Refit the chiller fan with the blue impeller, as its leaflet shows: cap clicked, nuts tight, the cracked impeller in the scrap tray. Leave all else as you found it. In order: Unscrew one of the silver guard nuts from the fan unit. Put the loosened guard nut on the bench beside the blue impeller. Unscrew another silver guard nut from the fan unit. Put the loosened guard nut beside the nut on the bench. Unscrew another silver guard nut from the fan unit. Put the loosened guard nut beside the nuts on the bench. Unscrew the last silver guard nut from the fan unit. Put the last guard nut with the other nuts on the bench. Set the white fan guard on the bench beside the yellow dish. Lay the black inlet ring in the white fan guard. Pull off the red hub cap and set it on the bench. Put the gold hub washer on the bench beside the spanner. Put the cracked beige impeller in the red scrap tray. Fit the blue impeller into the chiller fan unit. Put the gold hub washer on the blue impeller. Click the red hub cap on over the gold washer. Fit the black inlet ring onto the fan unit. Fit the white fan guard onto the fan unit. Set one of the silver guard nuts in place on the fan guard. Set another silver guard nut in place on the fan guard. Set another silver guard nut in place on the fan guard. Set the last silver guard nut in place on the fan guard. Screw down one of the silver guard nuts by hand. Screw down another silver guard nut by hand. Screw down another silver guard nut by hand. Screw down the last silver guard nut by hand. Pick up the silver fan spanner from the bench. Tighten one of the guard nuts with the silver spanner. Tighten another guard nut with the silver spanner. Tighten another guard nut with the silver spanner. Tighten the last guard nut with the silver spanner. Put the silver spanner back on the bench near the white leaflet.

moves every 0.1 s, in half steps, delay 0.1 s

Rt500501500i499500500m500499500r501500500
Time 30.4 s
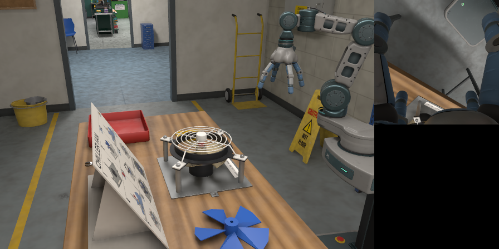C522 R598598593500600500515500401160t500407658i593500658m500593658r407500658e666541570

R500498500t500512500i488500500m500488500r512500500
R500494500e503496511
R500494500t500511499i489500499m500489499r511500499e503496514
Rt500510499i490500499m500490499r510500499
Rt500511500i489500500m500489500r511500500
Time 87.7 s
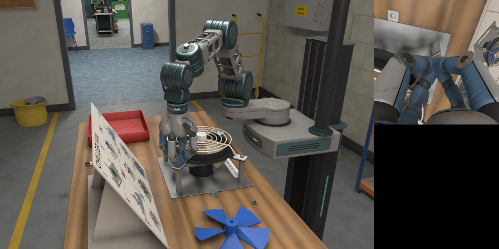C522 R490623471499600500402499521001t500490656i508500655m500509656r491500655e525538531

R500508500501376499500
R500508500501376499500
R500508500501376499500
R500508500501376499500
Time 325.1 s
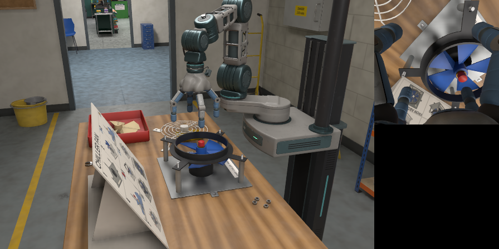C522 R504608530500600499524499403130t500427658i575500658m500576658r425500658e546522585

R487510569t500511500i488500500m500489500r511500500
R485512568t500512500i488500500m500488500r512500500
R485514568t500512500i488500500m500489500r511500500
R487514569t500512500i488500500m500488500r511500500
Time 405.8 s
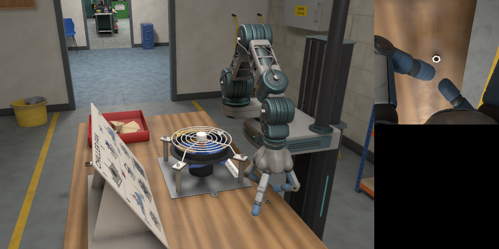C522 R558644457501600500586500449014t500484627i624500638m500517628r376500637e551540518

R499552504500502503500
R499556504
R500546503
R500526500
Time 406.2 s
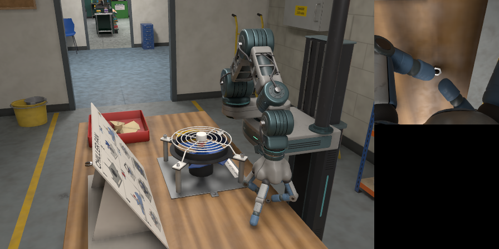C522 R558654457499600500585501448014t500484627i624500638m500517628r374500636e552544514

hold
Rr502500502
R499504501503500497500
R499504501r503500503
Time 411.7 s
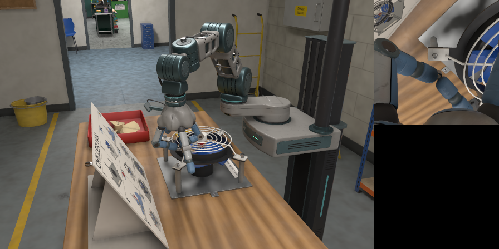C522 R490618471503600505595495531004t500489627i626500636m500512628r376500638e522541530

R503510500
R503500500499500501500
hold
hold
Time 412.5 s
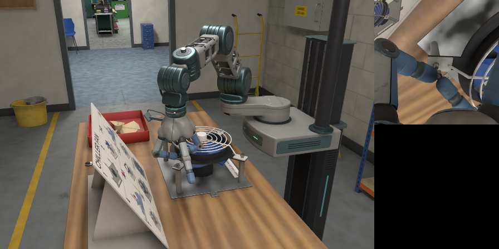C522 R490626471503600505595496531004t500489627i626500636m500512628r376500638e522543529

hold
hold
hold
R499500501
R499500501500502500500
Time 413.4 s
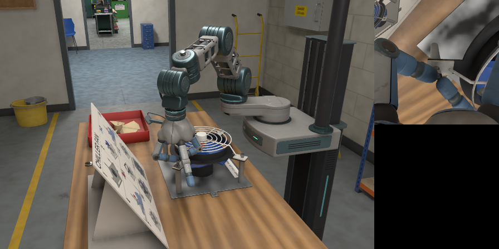C522 R490627471502600505595496530004t500489627i626500636m500512628r376500638e522543529

R500506500
R500506500
R500508500
R500508500
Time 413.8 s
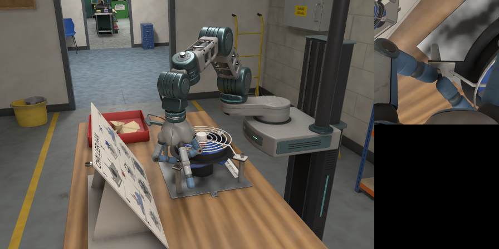C522 R490629471502600505595496530004t500489627i626500636m500512628r376500638e522544529

hold
R500498500
hold
hold
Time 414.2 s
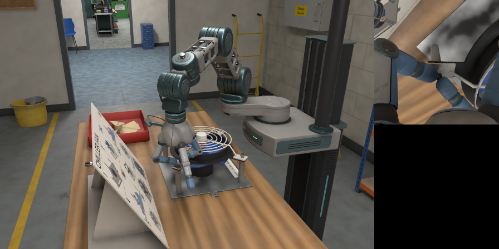C522 R490629471503600505595496530004t500489627i626500636m500512628r376500638e522544529

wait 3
R500496500t500503497i502500498m500495496
Rt500501499i500500499m500499499
Rt500498500i500500501m500502500
Rt500496500m500504499
Rt500495500
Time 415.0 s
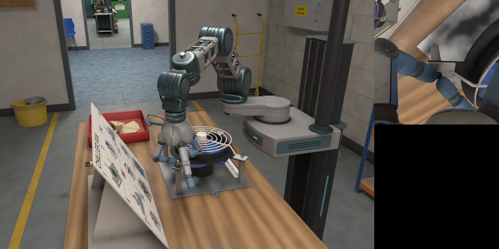C522 R490628471502600504595496530006t500488627i626500636m500513628r376500638e522543529

Ri499500501m500503500
Ri499500501
Ri499500501
R500494503i499500501
R500480503497500500500
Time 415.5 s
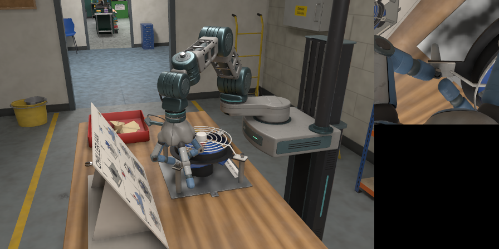C522 R490628471502600505595496530014t500484627i625500637m500516628r376500638e522543529

R500464500496500501500
R500446500496500501500
R500434500496500501500
R499434501496500501500
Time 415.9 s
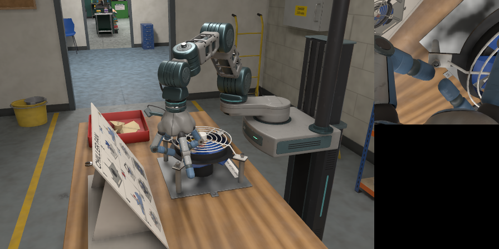C522 R490617471501600501595498530014t500484627i624500638m500516628r376500638e523539533

R501448501497500503500
R501472499
hold
hold
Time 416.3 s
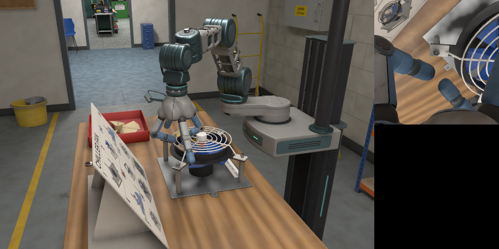C522 R490610471500600500595500530014t500484627i624500638m500516628r376500638e525537534

R499500501
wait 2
Rt500499502i499500501m500501502r501500501
Rt500489515i494500505m500511514r506500505
Rt500466529i484500512m500536530r516500512
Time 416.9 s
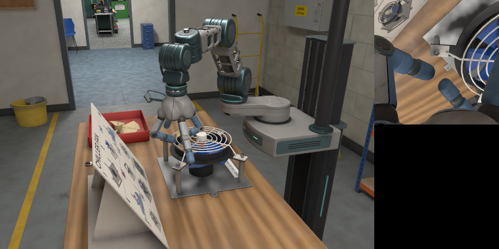C522 R490610471500600500595500530018t500481631i623500639m500518631r377500639e525537534

Rt500440529i475500516m500563529r525500516
Rt500438516i475500515m500561518r525500515
Rm500548502
Rt500479497m500525497
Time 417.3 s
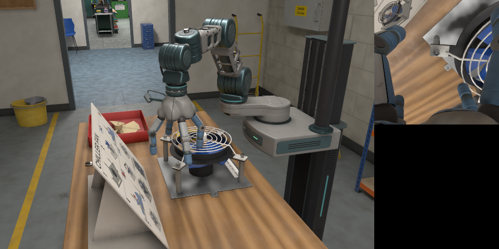C522 R490610471500600500595500530148t500415660i598500656m500582660r403500656e525537534

Ri496500502
hold
R500500500500498500500t500507499i491500500m500492499r509500500
R500502500500494500500t500511500i487500500m500488500r513500500
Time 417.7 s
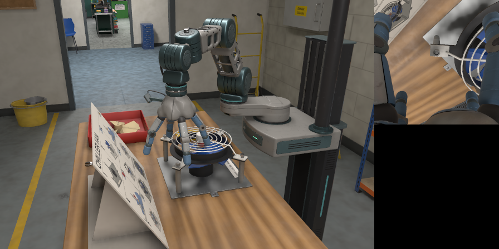C522 R490610471500600500595500531160t500409658i592500658m500592658r408500658e525537534

R500502500500490500500t500511500m500489500
R500502500500490500500t500511499i489500499m500489499r511500499
R500502500500488500500t500510500i489500500m500489500r511500500
R500504500500488500500t500511500i488500500m500489500r511500500
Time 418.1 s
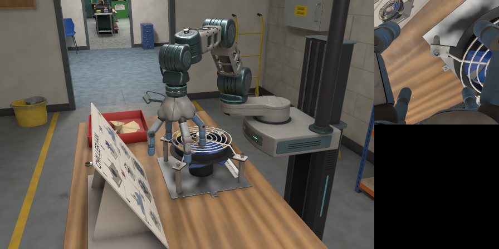C522 R490611471500600500593500537137t500423658i579500657m500579658r421500658e524537534

R500504500500490500500t500512500i488500500m500488500r512500500
R501504501500490500500t500511500i488500500m500489500r512500500
R501504501500488500500t500511500i488500500m500489500r512500500
R500504500500488500500t500511500i488500500m500489500r512500500
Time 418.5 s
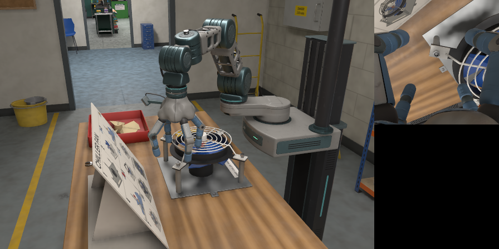C522 R490612471500600500589500546107t500438658i563500658m500564658r436500658e524538534

R500504500500488500500t500511500i488500500m500488500r512500500
R500504500500490500500t500512500i488500500m500488500r512500500
R500504500500490500500t500512500i488500500m500488500r512500500
R500504500499488499500t500513500i488500500m500488500r512500500
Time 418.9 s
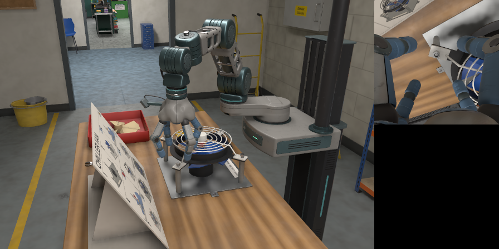C522 R490613471500600500585500552083t500450658i551500658m500552658r448500658e524538534

R500504500499488499500t500513500i488500500m500488500r512500500
R499504501500490500500t500513500i487500500m500487500r513500500
R500506500500490500500t500513500i487500500m500487500r513500500
R500506500500488500500t500513500i487500500m500487500r513500500
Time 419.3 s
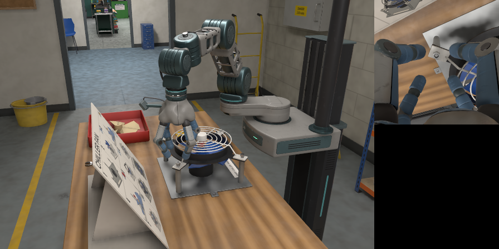C522 R490614471501600500581500559053t500466658i537500658m500538658r463500658e524538534

R499504501500488500500t500513500i487500500m500487500r513500500
R500504500500490500500t500513500i487500500m500487500r513500500
R500504500499490501500t500512500i487500500m500487500r513500500
R500504500499492501500t500507499i488500499m500487499r512500499
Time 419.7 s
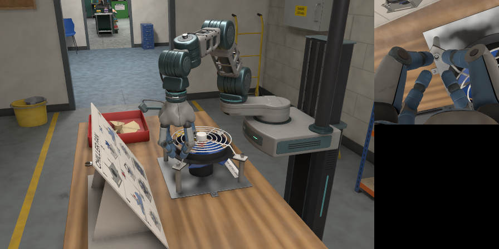C522 R490615471500600500575500566018t500484658i520500658m500521658r479500658e524539534

R501504501500494500500t500506497i492500496m500491496r508500496
Rt500501500i498500500m500498500r502500500
R500504500t500504498i494500497m500494497r506500497
R500504500t500510495i484500492m500485492r516500492
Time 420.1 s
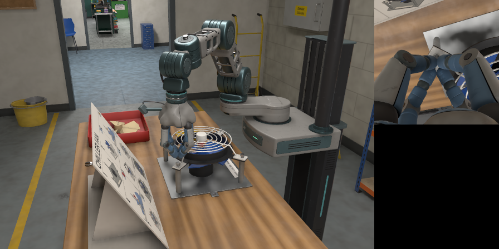C522 R490616471500600500573500568006t500488657i514500656m500514656r486500657e524539534

R500506500t500516490i476500485m500476485r524500485
Rt500512493i483500490m500484490r517500490
R500504500t500505498i492500496m500494497r507500496
R500504500t500499500i501500500m500502500r499500500
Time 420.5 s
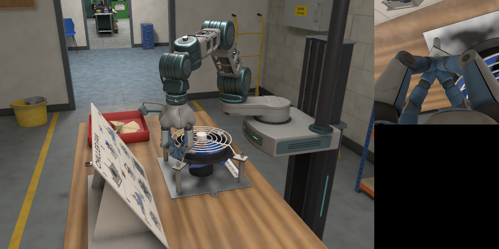C522 R490617471500600500573500568000t500491656i510500655m500510655r489500655e524539534

Rt500499500
hold
Rm500499500
Ri498500499
hold
Rr502500499
hold
Rt500502499
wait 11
R500512500500486500500
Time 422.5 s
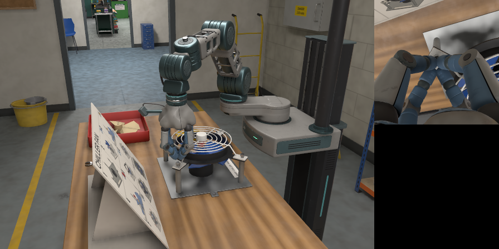C522 R490617471500600500573500568004t500489656i513500656m500512656r487500656e524539534

R500524500501476501500
R499528501501482501500
R500522500500502500500
R500514500500550500500
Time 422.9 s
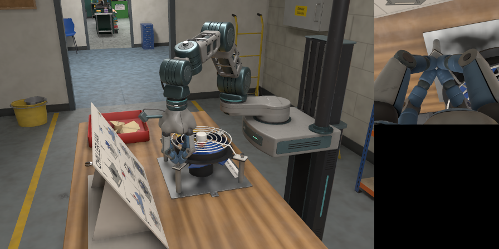C522 R490622471500600500565500576004t500489656i513500656m500512656r487500656e523540533

R501506501500596500500t500504499i494500498m500495498r506500498
R501506501500618500500e500500503
R500506503500622500500r505500498
R500506503500622500500
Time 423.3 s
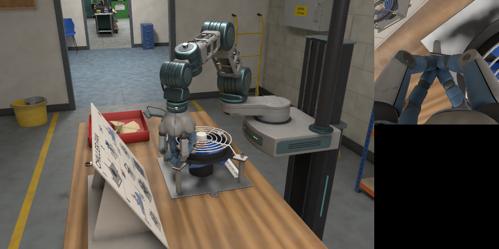C522 R490622471500600500596500529002t500490656i512500656m500511656r488500656e523540533

R500506500501624499500
R500506500501624499500
R500506500501624499500
R500506500500622500500
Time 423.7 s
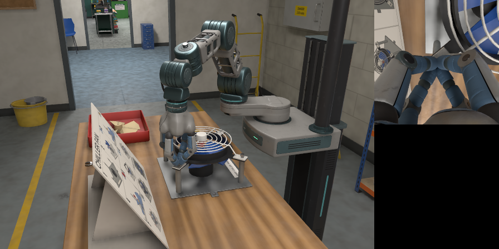C522 R490622471500600500576500435002t500490656i512500656m500511656r489500656e524538532

R500506500500622500500
R500506500500624500500e499502499
R500506500501624499500
R500506500499624499500
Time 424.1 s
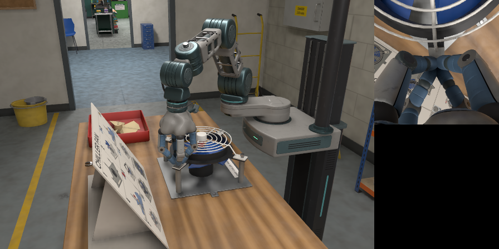C522 R490622471499600500507500400002t500490656i512500656m500511656r489500656e524538532

R500506500500624500500
R500506500500622500500
R499506499500622500500
R500506500500624500500
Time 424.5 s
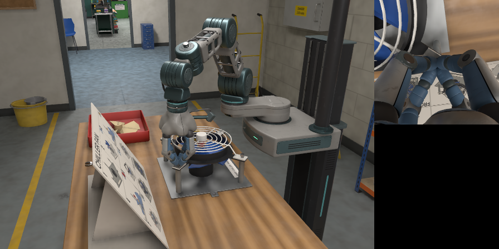C522 R490622471500600500426500432002t500490656i512500656m500511656r489500656e525537531

R499506501500624500500
R499506501499622499500
R499506501499622499500
R499506501500624500500e500500497
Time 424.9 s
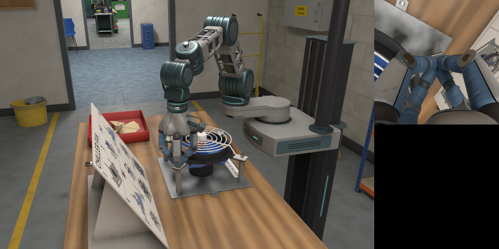C522 R490622471500600500403500526002t500490656i512500656m500511656r489500656e526535530

R499506501501624499500
R499506501501624499500
R499506501500624500500
R499506501501624501500
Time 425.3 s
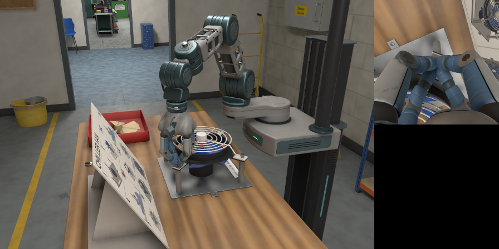C522 R490622471500600500460500592002t500490656i512500656m500511655r488500656e526534529

R500506503500616500500
R500506503500574500500
hold
hold
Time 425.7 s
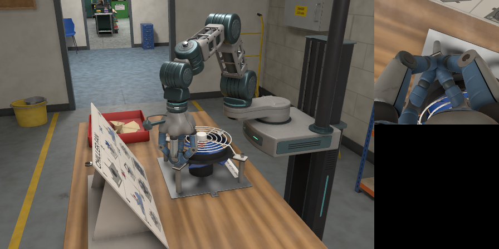C522 R490622471500600499525501597002t500490657i512500656m500511655r488500656e527533529

R500506500501502499500
hold
hold
R500496503500454500500
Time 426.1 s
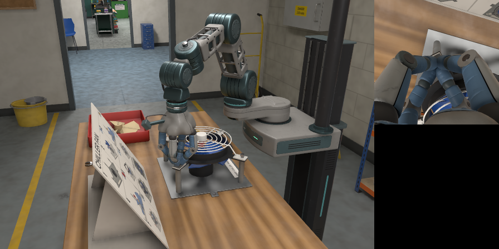C522 R490622471500600500526500597002t500490657i512500656m500511655r488500656e527533528

R500488503500406500500
R499488501500388500500r505500498
R500494500500388500500t500504498i493500496m500495497r506500497
R500500500500390500500t500499500i499500500m500501501r499500500e491508506
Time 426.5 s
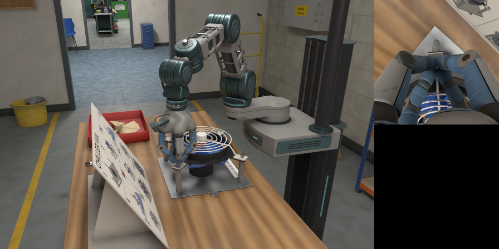C522 R490620471500600500463500593002t500490657i512500656m500511656r488500656e527533530

R500500500500430500500t500503499i495500498m500497499r504500498
R500500500500474500500t500506497i491500495m500492496r509500496
R501500499t500508496i488500493m500489494r511500494
Rt500498501i500500501m500501502r500500502
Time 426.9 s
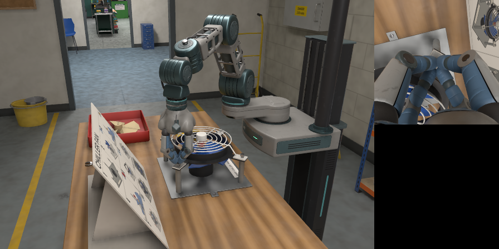C522 R490620471500600500428500570002t500490657i512500657m500511656r488500656e526534530

hold
R500498500500494500500
R500494500500474500500r501500500
R499494501500450500500
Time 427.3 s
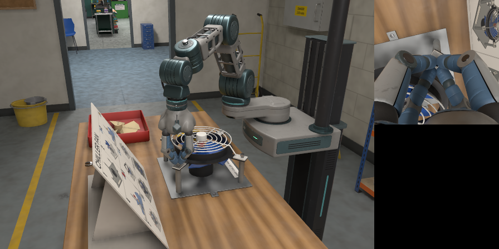C522 R490620471500600500427500568006t500488658i513500658m500512658r487500658e526534530

R499496501500422500500
R500500500500400500500
R500500500500388500500
R500500500500386500500
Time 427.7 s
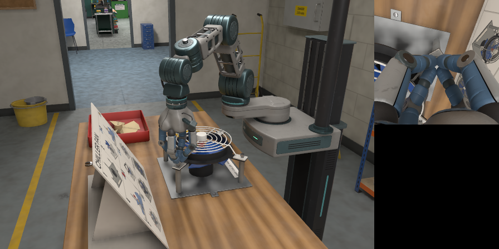C522 R490620471500600500402500521006t500488658i513500658m500513658r487500658e526535531

R500500500500388500500
R501502501500388500500
R500500500500386500500
R500500500500386500500
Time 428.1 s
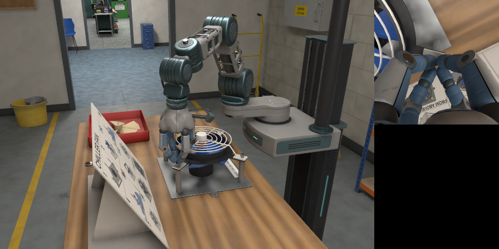C522 R490620471500600500419500442006t500488658i513500658m500513658r487500658e525535532

R500500500500388500500
R500500500500388500500e496510504
R500500500500388500500
R500500500500386500500
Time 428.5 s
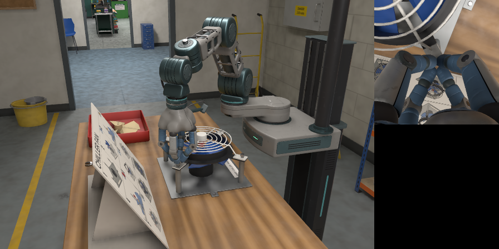C522 R490620471500600500489500401006t500488658i513500658m500513658r487500658e525537532

R500500500500386500500
R500500500500388500500
R501500501500388500500
R501500501500388500500
